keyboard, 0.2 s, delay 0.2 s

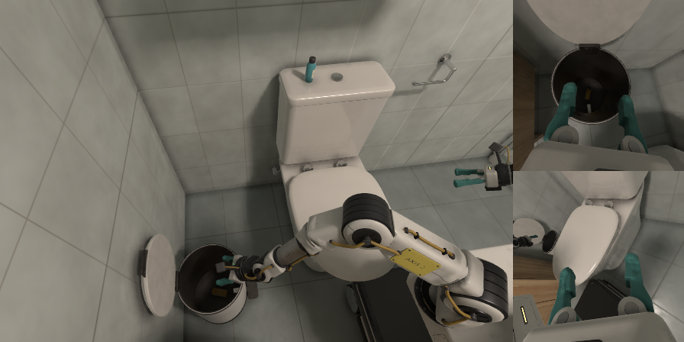R 648 705 466, -75 59 30, 57 35 74, 72. L -108 871 221, -69 71 13, 19 0 98, 60. Camera 1357, 0 82 57, 100 0 0

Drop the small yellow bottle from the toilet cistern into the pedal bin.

esc
